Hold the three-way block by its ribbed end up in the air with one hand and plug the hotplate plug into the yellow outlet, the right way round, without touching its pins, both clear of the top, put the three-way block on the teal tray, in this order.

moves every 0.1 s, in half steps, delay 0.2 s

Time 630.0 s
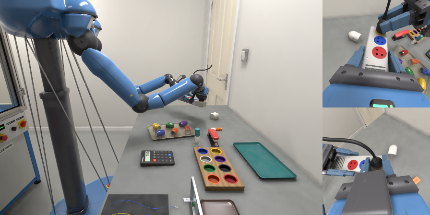C518 R566573524533559574586513451034e474562458 L549580536563552442438489422066e436569554

hold
hold
hold
R496508499499500496500
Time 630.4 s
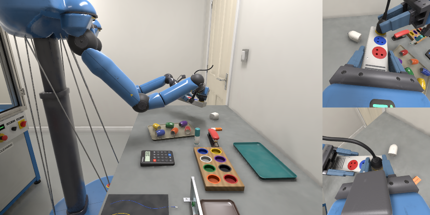C518 R567574524532559574586514451034e475562458 L549580536563552442438489422066e436569554

R496508499500500494500 L500492500496500496500
R499508499499500504500
R500508500497498511500
R499508499497498503500
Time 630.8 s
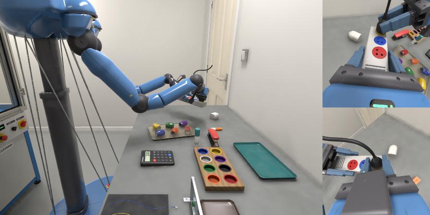C518 R566574524533558574586513451034e474563457 L549580536563552442438489423066e437569554

R496508499498500493500
R496508499497500500500
R499508499497500511500
R497508500499500504500
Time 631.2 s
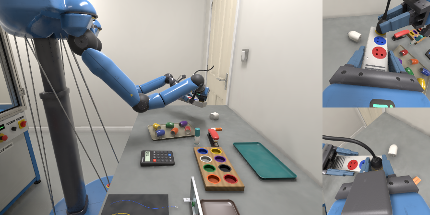C518 R567574524532559574586514452034e474562457 L549580536563552442438489423066e437569554

R496508499500500492500
R497508500499500499500
R500508500497498511500 L499492499
R497508500499498504500
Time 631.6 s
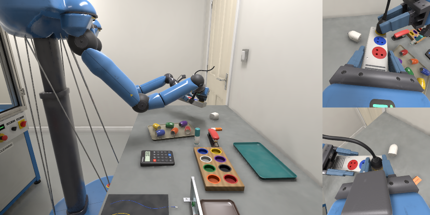C518 R567574524532559574586514451035e474563457 L549580536563552442438489423066e437569554

R496508499500500492500
R496508499499500499500
R500508500496500510500
R497508500499500504500
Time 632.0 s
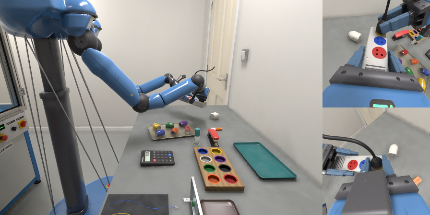C518 R567574523532558575586514452035e474562457 L549580536563552442438489422066e437569554

R494508500500500492500
R497508500499500499500
R500508500497500511500
R497508500499500504500
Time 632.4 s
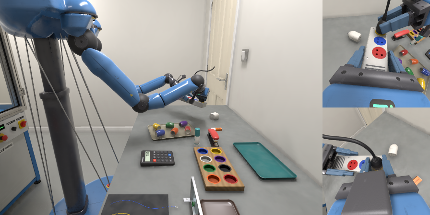C518 R567574524532558575586514452035e474563457 L549580536563552442438489422066e437569554

R496506499500500492500
R497508500499500499500
R500508500497500511500
R497508500499500504500
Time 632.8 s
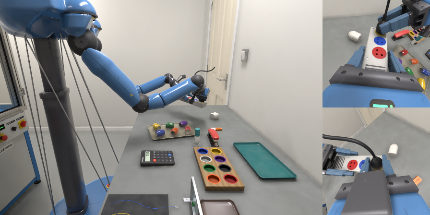C518 R567574523532558575586514452035e474563457 L549580536563552442438489423066e437569554

R494506500500500492500
R497508500499500499500
R500508500497498511500
R497508500499500504500
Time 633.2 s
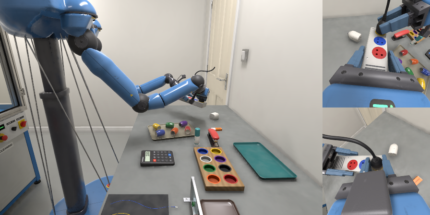C518 R567575524532558575586515452035e474563457 L549580536563552442438489422066e437569554

R494506500500500492500
R497506500499500499500
R500506500496500510500
R497508500497500503500
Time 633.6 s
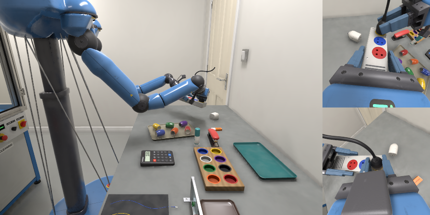C518 R567575523532558575586515452035e474563457 L549580536563552442438489422066e437569554

R494508500500500492500
R497508500500500500500
R500506500497500511500
R497506500497500503500
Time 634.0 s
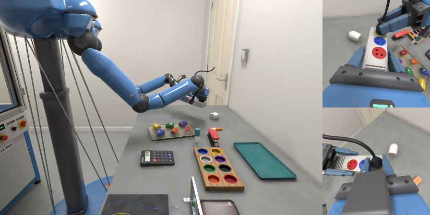C518 R567575524532558575586515452035e474563457 L549580536563552442438489422066e437569554

R494506500500500492500
R497508500500500500500
R500508500499498510500
R497508500497498503500
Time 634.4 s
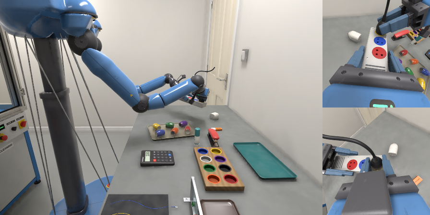C518 R566575523532558575586515451035e474563457 L549580536563552442438489423066e437569554

R494506500498500493500
R497508500499500499500
R499508501499500510500
R497508500499500504500
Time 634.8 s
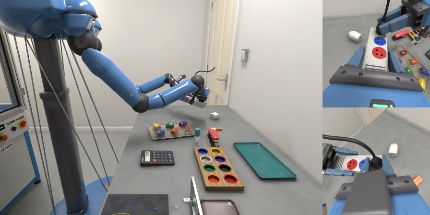C518 R567575524531559575586515452035e474563457 L549580536563552442438489422066e437569554

R496506499500500492500
R496506499500500494500
R497506500497500503500
R497508500497500506500
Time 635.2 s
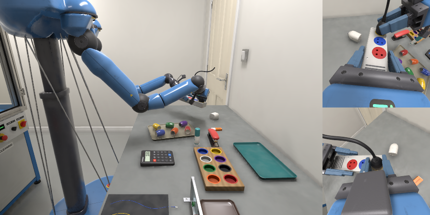C518 R566575523532558575586515452035e474563457 L549580536563552442438489423066e437569554

R497508500
hold
hold
R497506500
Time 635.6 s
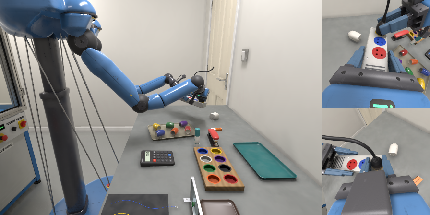C518 R566575523531559575586516452035e474563457 L549580536563552442438488423066e437569554

hold
R497504500 L499496499497500497500
R500502500497498500500 L499498499499500499500
R500500500 L499500499500500500500
L497502500500502500500
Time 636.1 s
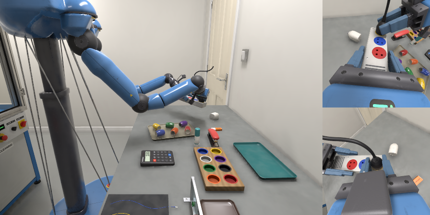C518 R567575523531559575586516452035e475562457 L549580536563552442438488422066e437569554

R499498501 L496502501500502500500
R500496500501500499500
R500496500
hold
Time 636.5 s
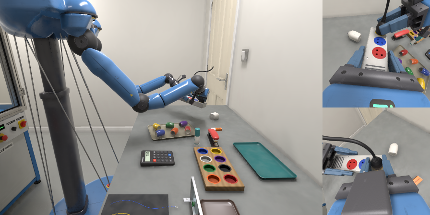C518 R566575524531559574586515452035e475562457 L549580536563552442438489423066e437569554

hold
hold
R500498500 L499500499
R500498500500500500519 L499498499
L497498500500500500500
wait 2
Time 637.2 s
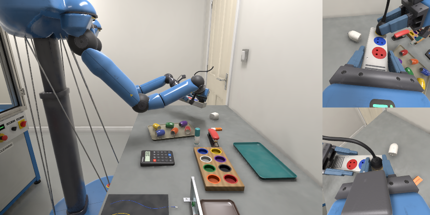C518 R567575524531559574586515452037e475562457 L549580536563552442438488422066e437569554

L500496500
hold
R499500499
R496496496
R494492489
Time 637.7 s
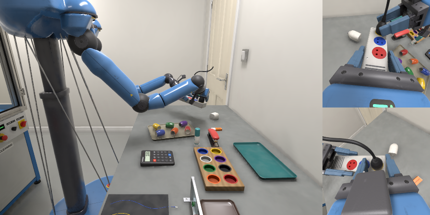C518 R567575524531559574586515452054e475562457 L549580536562552442438489423066e437569554

R491484480
R487478471
R485472461497500500500
R482468452494502500500 L499498501
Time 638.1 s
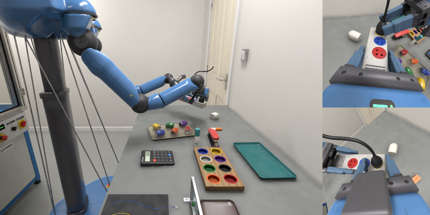C518 R565573520531559574586515452054e473564455 L549580536562552442438489423066e437569554

R485466441489506500500 L497498511
R487470430482508502500 L495500526500500497500
R491472417473514502500 L493498551500500494500
R494474414469516501500 L489498575500498494500
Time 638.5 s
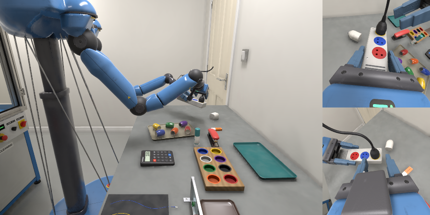C518 R562566508533564569585512448054e473565452 L549580538563552442438489422066e436569555

R496476418469516501500 L486496595500498492500
R496480429472514501500 L487494604498498490500
R496486452479508502500 L485494608498498490500
R498492473487504502500 L485496608501496490500
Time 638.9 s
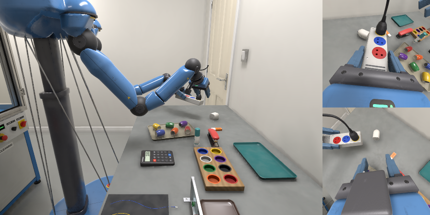C518 R561561490540577550578500437054e475564450 L547580555566549443438492422066e435569563

R501496487 L485496608501496490500
L485496605498498490500
R499500499500502500500 L486496598500498492500
L488496582501498493500
